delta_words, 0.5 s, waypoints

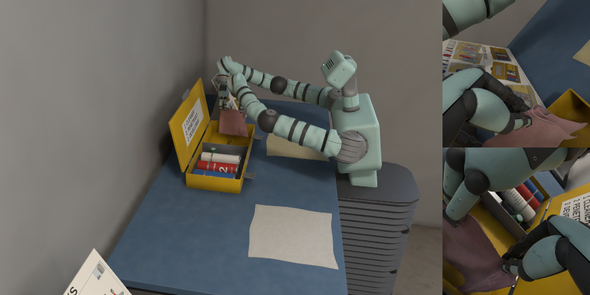R 28 788 1789, 1 100 5, -17 5 -98, 0, tips 12 33 104, 18 41 105, 2 39 104. L 112 788 1773, 1 100 5, -18 5 -98, 0, tips 12 -31 105, 18 -42 105, 5 -43 106. Base. Camera 946, 1 49 87, 100 -2 0

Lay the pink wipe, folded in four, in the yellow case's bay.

R left 14 down 92 near 80 tipaway 9 tipright 2t504531483i497477487m502492495 L left 15 down 94 near 78 tipaway 9 ccw 1 tipright 2t505466482i497520489m500513493 B500500500
